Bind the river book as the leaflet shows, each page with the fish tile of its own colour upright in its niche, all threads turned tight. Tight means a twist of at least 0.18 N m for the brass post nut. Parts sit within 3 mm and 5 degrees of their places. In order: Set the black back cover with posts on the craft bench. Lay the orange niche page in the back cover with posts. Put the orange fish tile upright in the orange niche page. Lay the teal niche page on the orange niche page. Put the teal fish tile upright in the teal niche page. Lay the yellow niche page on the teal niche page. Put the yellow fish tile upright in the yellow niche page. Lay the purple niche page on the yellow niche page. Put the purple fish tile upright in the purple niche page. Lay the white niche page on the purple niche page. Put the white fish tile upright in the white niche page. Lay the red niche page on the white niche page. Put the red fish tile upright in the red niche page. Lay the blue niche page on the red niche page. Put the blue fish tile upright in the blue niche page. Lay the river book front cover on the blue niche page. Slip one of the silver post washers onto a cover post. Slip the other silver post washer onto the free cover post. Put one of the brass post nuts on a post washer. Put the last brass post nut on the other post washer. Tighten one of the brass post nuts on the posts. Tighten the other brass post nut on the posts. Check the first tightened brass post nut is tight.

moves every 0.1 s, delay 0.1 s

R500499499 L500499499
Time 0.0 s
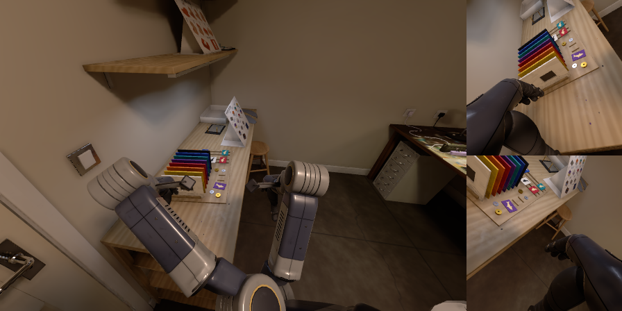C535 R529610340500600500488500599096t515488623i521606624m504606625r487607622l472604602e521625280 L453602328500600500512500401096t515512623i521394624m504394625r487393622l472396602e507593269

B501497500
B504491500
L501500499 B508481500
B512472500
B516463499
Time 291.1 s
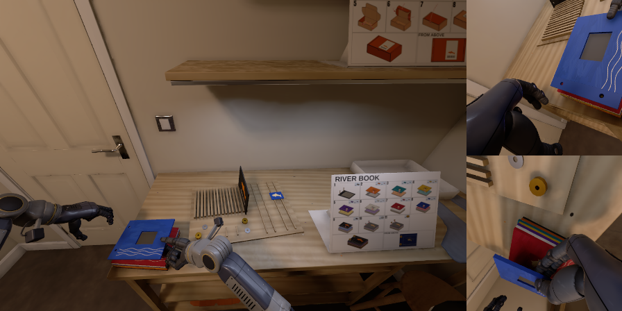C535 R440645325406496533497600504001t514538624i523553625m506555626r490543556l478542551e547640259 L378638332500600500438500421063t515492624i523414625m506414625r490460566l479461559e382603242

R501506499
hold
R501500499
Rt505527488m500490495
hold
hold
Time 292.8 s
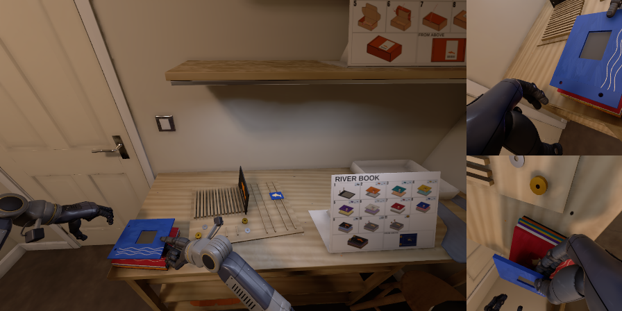C535 R440644324406496533497600504001t515538624i523553625m507555625r490543556l478542551e546640259 L378638332500600500438500421063t515492624i523414625m506414625r490460566l479461559e382603242

R501503499
R501506499t505528487i497488495
R501507499
R501506499
R501503499
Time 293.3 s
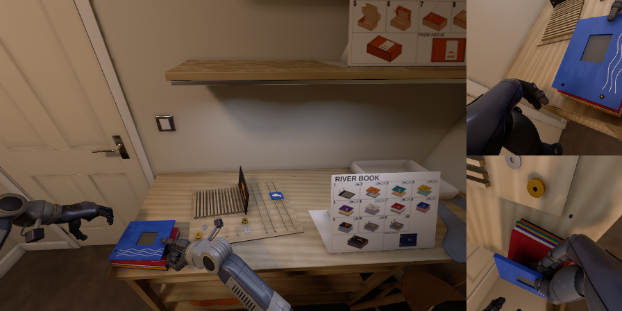C535 R440647324406496533497600504001t515538624i523554625m507554625r490543556l478542551e547640258 L378638332500600500438500421063t515492624i523414625m506414625r490460566l479461559e382603242

hold
hold
L513500498500492501500
L525501497501485503500
R501499499 L530501496501483503500
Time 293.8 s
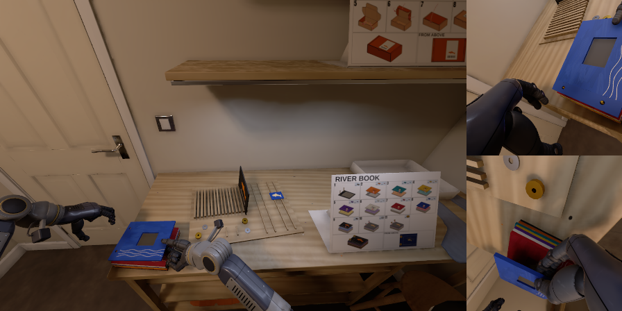C535 R441647324406496533497600504001t515539624i523554626m507554625r490543556l478542551e547640258 L383639332498600500448499415063t515492624i523414625m506414625r490460566l479461559e384606238

L529501496501483503500
L529502497501483503500e508513487
L529503497501483502500e509512490
L529505497501483502500e511514494
L528507497501483503500
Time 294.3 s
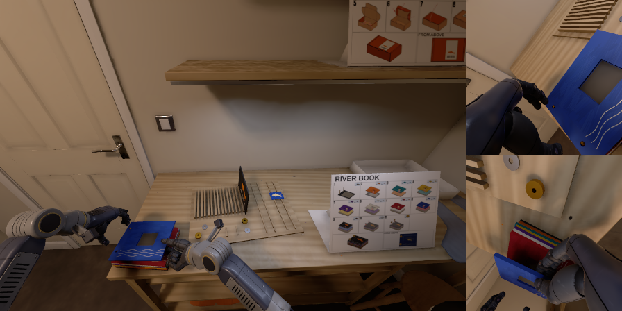C535 R440647325406496533497600504001t515538624i523554626m507554625r490543556l478542551e547640258 L398641330493600501478499402063t515492624i523414625m506414625r490460566l479461559e389614232

L525512497501485503500
R501498499500500499500t504521491i499491496m498492496 L520515497501488502500
R500498499500500493500t501507498i500497499m499497499 L511510498501493501500
R500497499499500486500t500499500i500501500m500501500 L504503499
R500497499499500482500t500498500i499502500m501502500 L501504499
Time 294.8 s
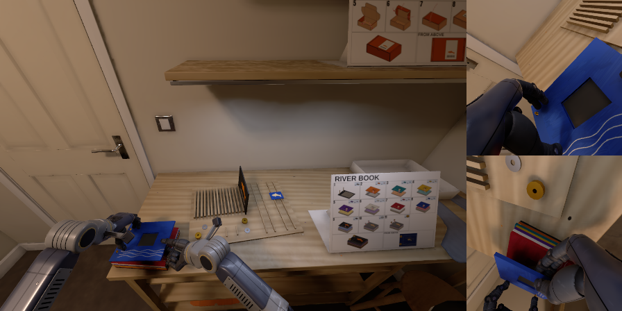C535 R440647324406507532508600503003t515537624i523555626m507555626r490543556l478542551e544639262 L406646330490599501496500400063t515492624i523414625m506414625r490460566l479461559e396621231

R501499500499500481500t500497500i500503500m501503500 L501507499
R501500499499500481500t500496500i500504500m501504500 L501508499
R502500499499500482500t500495500i500507500m500506500r500498503l500498504 L501508499
R507505499499500486500i500506499m499505500r500498506l500499503
R513509499500500490500i500504499r500499504l501498506
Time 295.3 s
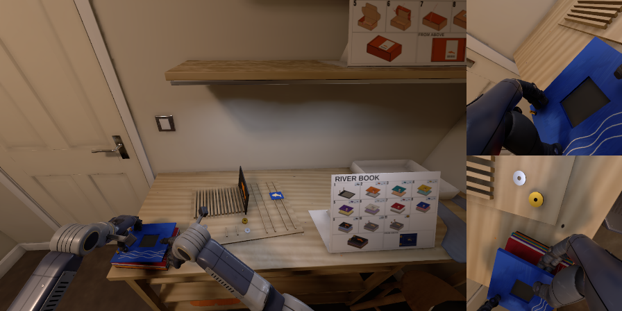C535 R442649324413538532540592502016t515532624i523563626m507562626r490541559l478540553e536634272 L406650330490599501496500400063t515492624i524414625m506414625r490460566l479461559e398622230

R513511498500500495500r500499502 L501500499
R511509499r500500502l500500503 L501497499
R516505498i500498500m500501500l500500502 L501483499
R521497498r500500502l500500502 L501470500e485486510
R521481498500500504500r500500502 L501477500
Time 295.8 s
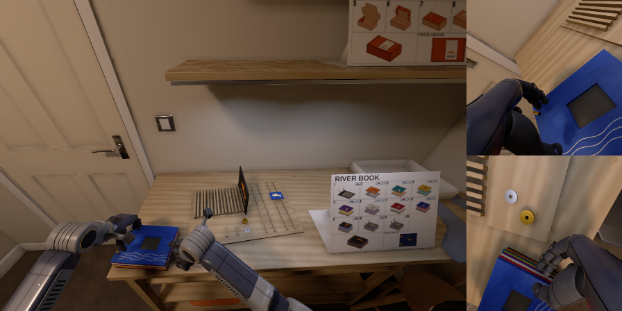C535 R450652324415541532544590502017t515531624i523563625m507563625r490541563l478540558e540637268 L406644330490599501496500400063t515492624i523414625m506414625r490460566l479461559e395619232

R518470499500500507500r500500502 L501491499
R511478499501500505500r500500502l501500501
R503492499 L501499499
Rr500499501
Rr500499501
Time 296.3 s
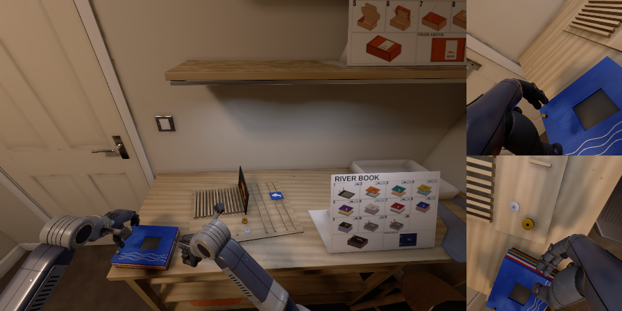C535 R454644324412535532538592502016t515531624i523563625m507563625r490541565l479539560e542637266 L406642330490599501496500400063t515492624i523414625m506414625r490460566l479461559e393618233

hold
hold
R515489508503494496500t500491500i500509500m500509500 L496499499500504500500
R528478518506488492500t500485500i500515500m500515500e503494519 L490498500499507499500
R532474522507486490500t500486500 L487498501499508499500
R531474522507486490500 L488497501500508499500
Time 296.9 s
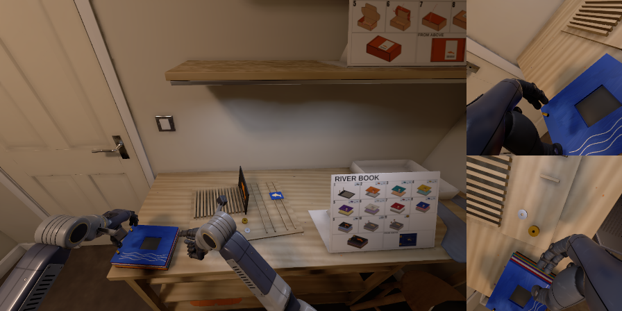C535 R462638329412541524545589512037t515521624i523573625m507573625r490540566l479539560e543636273 L403641330491600500489499401063t515492624i523414625m506414625r490460566l479461559e391616233

R531474521507485490500 L488497500500508498500
R531475520507485490500 L488497500500508498500
R531477520507486490500 L488497500500507499500
R531479521507486490500 L488498500499508499500
R531482521507486490500 L488498500499508499500
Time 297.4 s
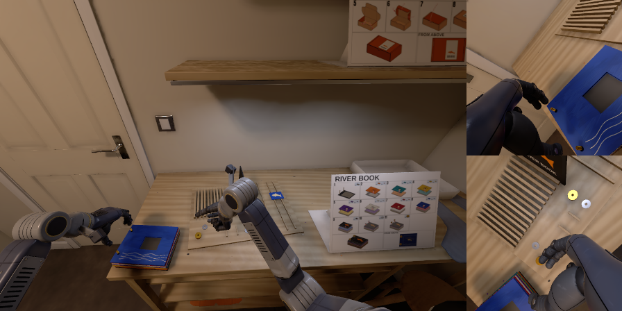C535 R479625340417555507554576537047t515516624i523578625m507578625r490540566l479539560e545629286 L396640331493600501474499403063t515492624i523414625m506414625r490460566l479461559e388612232

R530485520507486490500 L489497501500508499500
R530489520507486490500 L488497500500508499500e493490504
R530493520507486490500 L488498500500507499500e493490504
R530496519507485490500 L488498500500507499500
R530497520507485490500e519490512 L488497500499508499500
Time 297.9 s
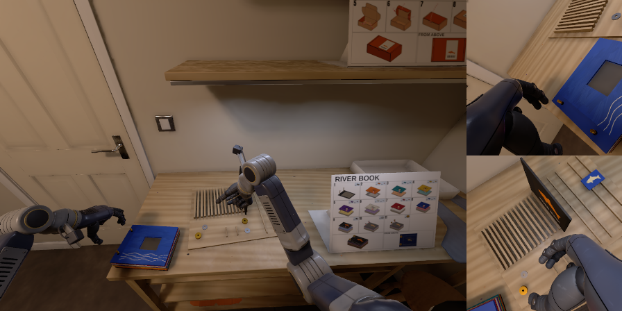C535 R495620351429570494553559561047t515516624i523578625m507578625r490540566l479539560e553623295 L389640331496600501460499408063t515492624i523414625m506414625r490460566l479461559e385608234

R530498520507486490500e520489510 L488497500499508499500
R530499520507486490500 L488497501500508498500
R530498519507486490500 L488498500500508498500
R530499519507486490500 L489498500500508499500
R530501519507486491500 L488497500499508499500
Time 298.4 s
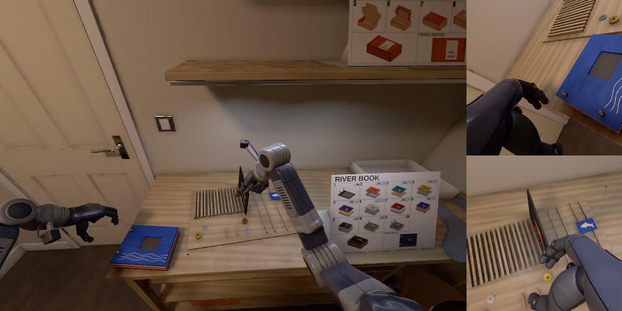C535 R512620362447584486543540581047t515516624i523578625m507578625r490540566l479539560e562617299 L382639332499600500446500416063t515492624i523414625m506414625r490460566l479461559e383604239

R530504519507486491500 L489497501499507499500
R530509519508486490500 L494498500500504500500
R529513519508486490500
R530518518507486490500
R530522518507486490500
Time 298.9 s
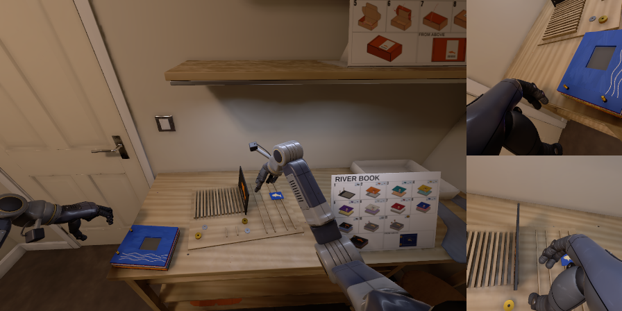C535 R529625374467593486524522594047t515516624i523578625m507578625r490540566l479539560e570616298 L378638332500600500439500421063t515492624i523414625m506414625r490460566l479461559e382602241

R530525518508486490500
R529528518508485490500e514503492
R529529518507485490500
R529529518507486491500
R529529518508486491500
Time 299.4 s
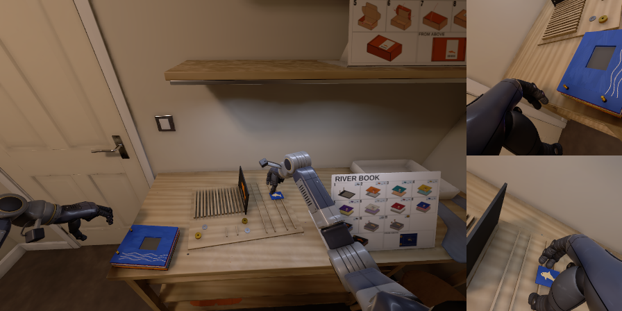C535 R545640385489599493499507600047t515516624i523578625m507578625r490540566l479539560e577617294 L378638332500600500439500421063t515492624i523414625m506414625r490460566l479461559e381602241

R527527516508487491500
R517517509505492494500
R506506502
hold
hold
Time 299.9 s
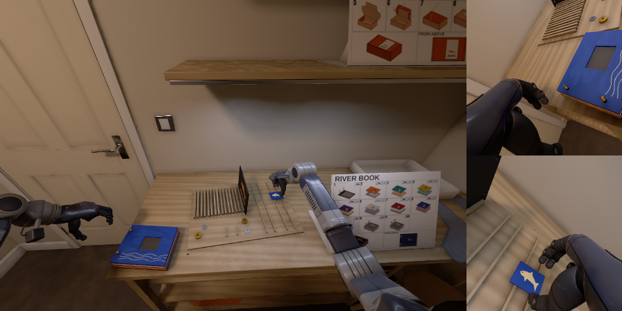C535 R555650391500600500484500599047t515516624i523578625m507578625r490540566l479539560e578618292 L378638332500600500439500421063t515492624i523414625m506414625r490460566l479461559e381602241

R499514504
R499528508
R499525505
R500514501
hold
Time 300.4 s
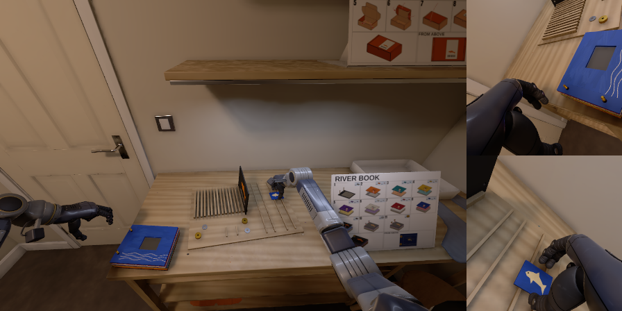C535 R554659393500600500484500599047t515516624i523578625m507578625r490540566l479539560e576619292 L378638332500600500439500421063t515492624i523414625m506414625r490460566l479461559e381602241

hold
R500499499
Rt500505500i500496500m500496500
Rt500506500m500495500
Ri500496500m500495500
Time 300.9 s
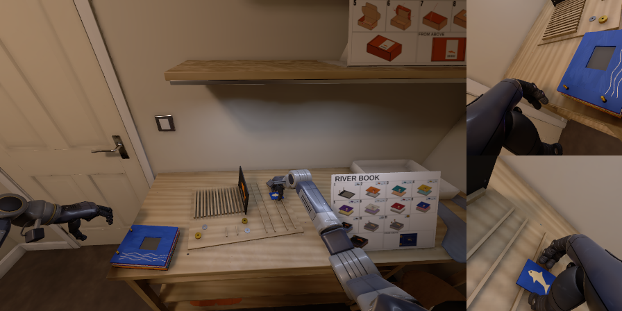C535 R554660393500600500484500599043t515518624i523576625m507576625r490540566l479539560e576619292 L378638332500600500439500421063t515492624i523414625m506414625r490460566l479461559e381602241

R501499499t500504500i500496500m500495500
Rt500499500i500496500m499500500
Ri500496500m500501500
Ri500496500
Ri500496500
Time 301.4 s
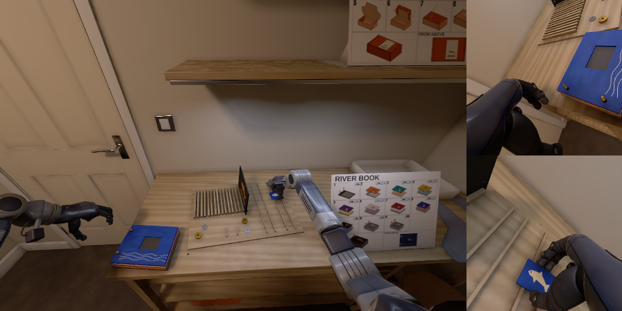C535 R554660393500600500484500599038t515519624i523571625m506574625r490540566l479539560e576619292 L378638332500600500439500421063t515492624i523414625m506414625r490460566l479461559e382602241

Ri500495500
Ri500495500
Ri500495500
Ri500494500
Ri500493500
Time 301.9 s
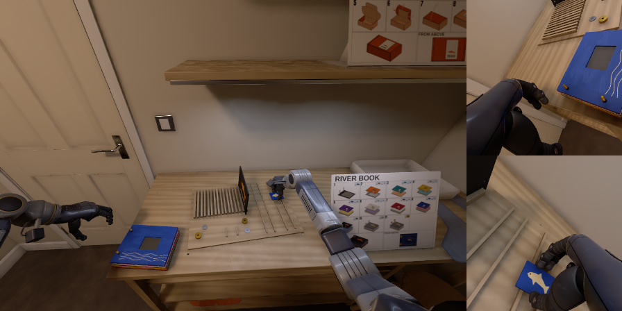C535 R554659394500600500484500599037t515518624i524567626m507574625r490540566l479539560e576619292 L378638332500600500439500421063t515492624i523414625m506414625r490460566l479461559e382602241

Ri500493500
Ri500492499
Ri500491499
Ri499492499
Rt501505500i499497499m500498500
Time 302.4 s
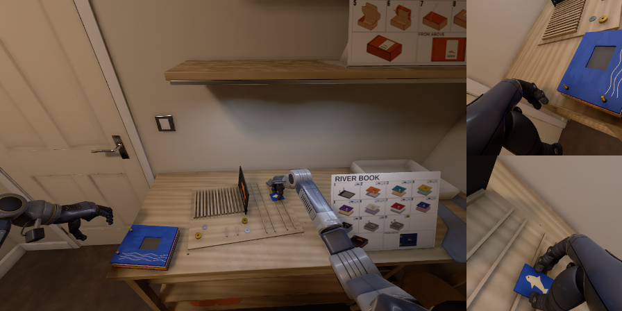C535 R554659394500600500484500599034t515517625i525558626m507574625r490540566l479539560e576619292 L378638332500600500439500421063t515492624i523414625m506414625r490460566l479461559e382602241

Rt501510499i498496498m500496499r500501498l500500498
Rt501514497i498495497m500494498r500500497
Rt502514497l500500497
Rt502513498r500500497
Rr500500497l501500498
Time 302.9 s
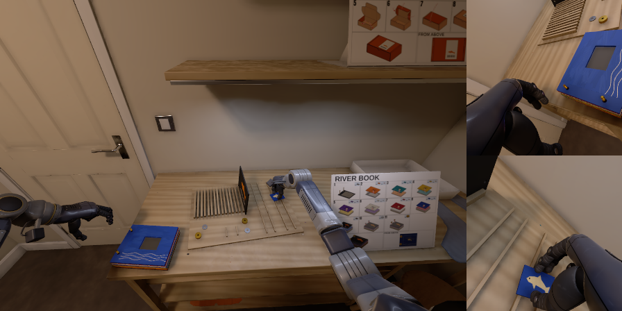C535 R554659394500600500484500599029t513520624i524560626m507568624r490540563l479539557e576619292 L378638332500600500439500421063t515492624i523414625m506414625r490460566l479461559e382602242

Rr500500497l501501498
hold
R501500499r500500497l500500498
R501495499
R500489497r500501497l500500498
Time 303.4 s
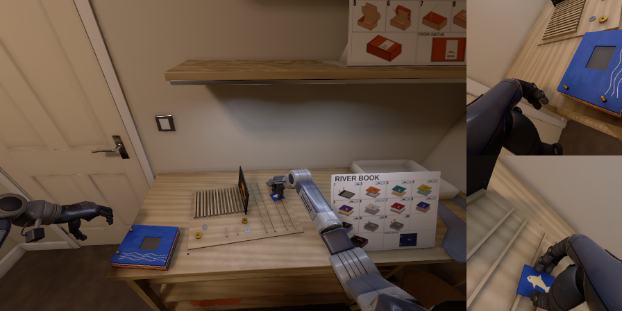C535 R554659393500600500484500599028t513521624i524561626m507568624r491540559l479540554e576619292 L378638332500600500439500421063t515492624i523414625m506414625r490460566l479461559e381602241

R494482484
R486479469
R482479459500501500500i499491497r499501499l500501499e502515478
R480481455
R479482454499501500500
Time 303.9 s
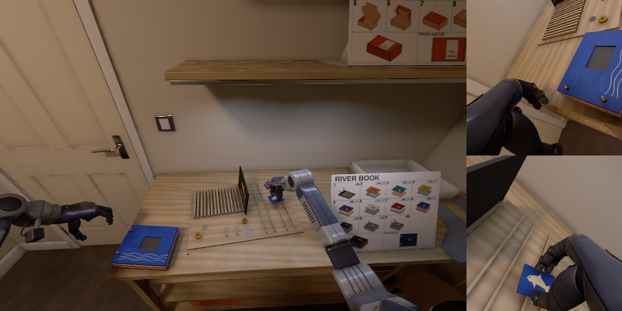C535 R547648377500600501485499599028t513521624i525561626m507568623r490541557l479541552e577626283 L378638332500600500439500421063t515492624i523414625m506414625r490460566l479461559e382602241

R477483454499501500500r500502499l500501499
R473484456499501500500
R469486458499501500500
R463490462499502500500
R459493467e489503501
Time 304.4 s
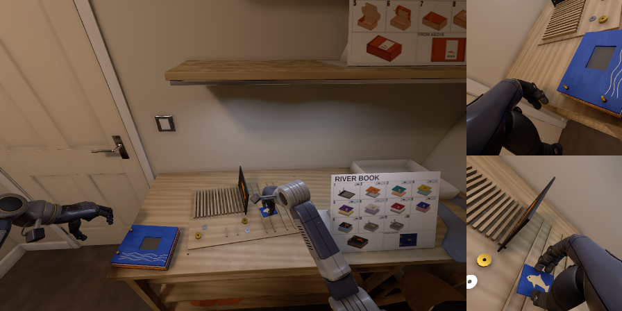C535 R531641354500600501488499599028t513521624i525561626m507568623r490543556l478542551e571633274 L378638332500600500439500421063t515492624i523414625m506414625r490460566l479461559e382602242

R455495472499502500500e489500507
R453497476e486498512
R451499478500502500500e483497516
R451500480500502500500e481495519
R451500482499502501500e478492521
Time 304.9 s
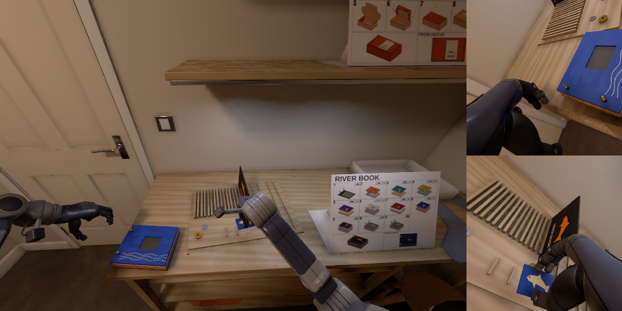C535 R504639341500600501492499600028t513521624i525561626m507568623r490543556l478542551e562632280 L378638332500600500439500421063t515492624i523414625m506414625r490460566l479461559e382602242

R450499484499502501500e474489523
R449499486500502500500e470487523
R449500489500502500500e466486522
R449500492500502500500e463484519
R448499494500502501500e460482516
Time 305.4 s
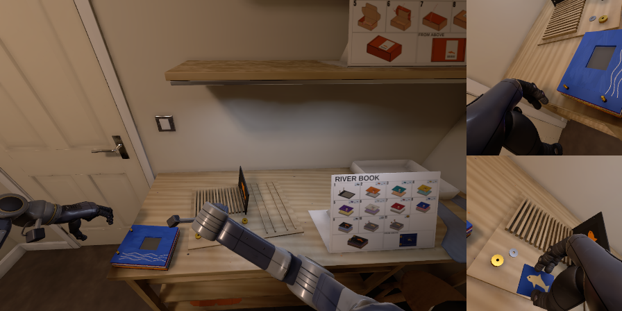C535 R476640335501600500496500600028t513521624i525561626m507568623r490543556l478542551e545624292 L378638332500600500439500421063t515492624i523414625m506414625r490460566l479461559e382602241

R448499495500502501500e459481513
R449500495500502501500e458480509
R449502496501503501500
R449505495
R449509494500502501500
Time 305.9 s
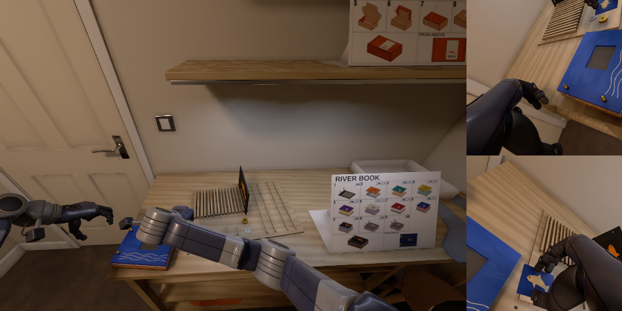C535 R447641332500600500501500600028t513521624i525561626m507568623r490543556l478542551e521613295 L378638332500600500439500421063t515492624i523414625m506414625r490460566l479461559e382602241

R450512493500502501500
R453515492501502501500
R457516493501502501500
R474511495
R492503498
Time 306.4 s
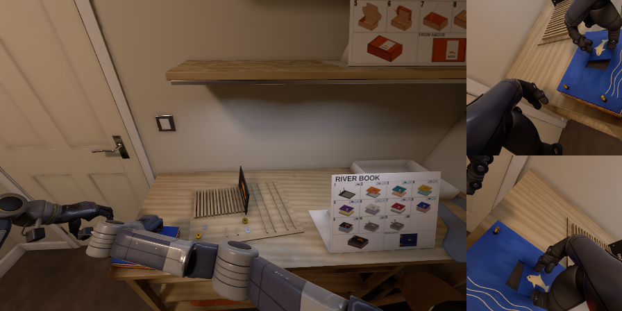C535 R423648329500600500505500600028t513521624i525561626m507568623r490543556l478542551e500601287 L379638332500600500439500421063t515492624i523414625m506414625r490460566l479461559e382602242

hold
hold
hold
R501500499
R501501499501503500500
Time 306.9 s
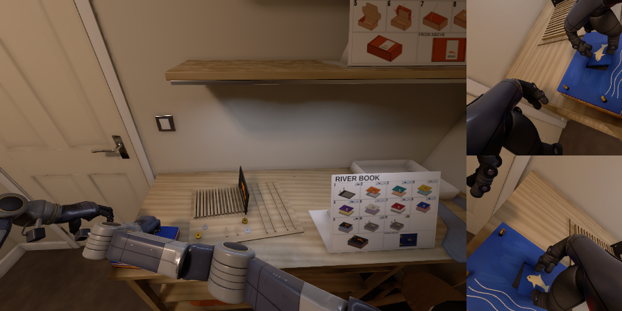C535 R423648329499600500505500600028t513521624i525561626m507568623r490543556l478542551e500601287 L378638332500600500439500421063t515492624i523414625m506414625r490460566l479461559e382602241

R501502501502508500500
R501503502502512500500
R500504502502513500500
R500504501503511500500
R502502499
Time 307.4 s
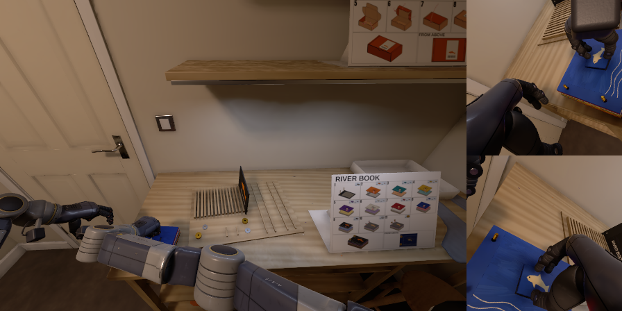C535 R422651330500600504524496597028t513521624i525561626m507568623r490543556l478542551e493595281 L379638332500600500439500421063t515492624i523414625m506414625r490460566l479461559e382602242

R503501498502501501500
R505501497
R504501497499500500500
R502501499497500498500
R500500500497500497500
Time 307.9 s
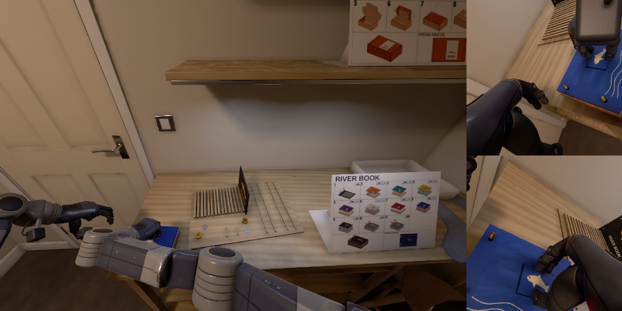C535 R423652330501600503525496597028t513521624i525561626m507568623r490543556l478542551e492595281 L378638332500600500439500421063t515492624i523414625m506414625r490460566l479461559e382602241

R500499500497500497500
R501499500498500498500t502509498i498493497m500501500
R501499499t502505499i499501499m500503501r500500503l501498502
R502499499500500500500t502499500i499510500m500506502r500498507l501498506
Rt502497501i500512500m500506502r500498506l501498507
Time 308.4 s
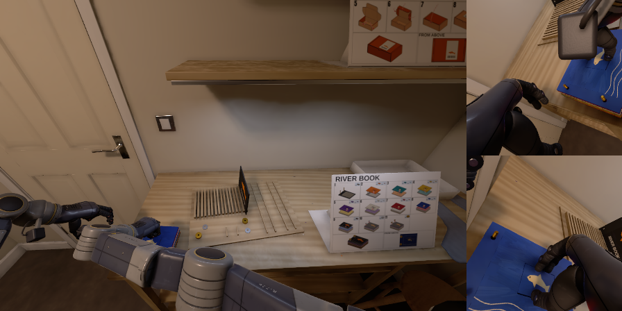C535 R423652330504600500525499597030t514522624i524563625m507571624r490542559l479540553e488590278 L379638332500600500439500421063t515492624i523414625m506414625r490460566l479461559e382602242

Rt501495501i500514500
Rt500497500i500512499m500502500r500500502l500499503
Rt500497500i500505500r500500502l500500502
Rt500497500i499500500
R502495498t501496500i500497500r500500502l500500501
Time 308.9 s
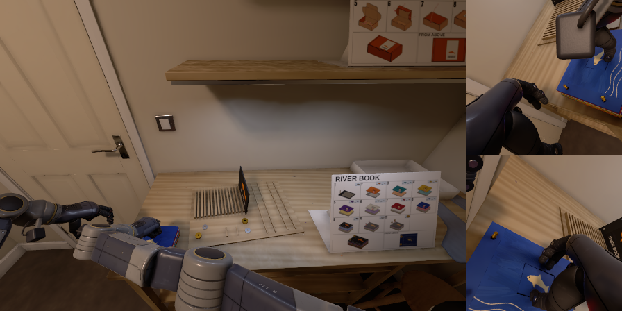C535 R423652330504600500525499597041t515520624i524578625m507575625r490541564l479539559e488589278 L379638332500600500439500421063t515492624i523414625m506414625r490460566l479461559e382602241

R502485498
R503481499t500499500
R504488499t500501500r500499501
hold
hold
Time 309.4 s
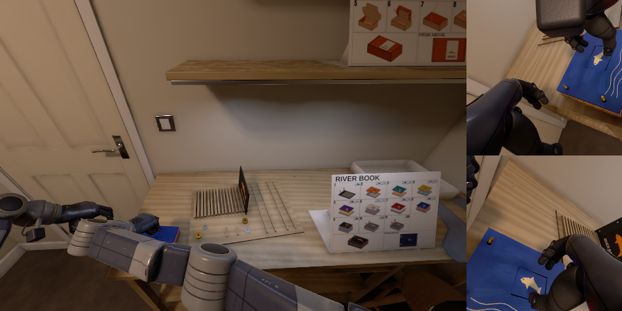C535 R423647330504600500525499597042t515518624i524575625m507575625r490540566l479539560e490591281 L379638332500600500439500421063t515492624i523414625m506414625r490460566l479461559e382602241

hold
hold
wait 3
R513497500500500501500t500505500i500496500m500495500 L511498503501502500500t500492500i500508500m500507500
R523495500500501502500 L521497507501503501500t500488500i500512500m500512500
R528494500500501502500i500496500m500495500e530525522 L526496508501504501500t500488500i500512500m500512500e501500505
